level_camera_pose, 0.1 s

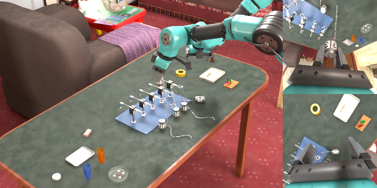R 239 941 1779, 0 90 43, 100 1 -2, 94. L 32 828 1423, -32 94 12, -36 0 -93, 29. Camera 1140, -2 54 84, 100 4 0
R560735695500590543600501498094 L508707606468594512464500407029

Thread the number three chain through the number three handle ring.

L504703617468594514461501408000
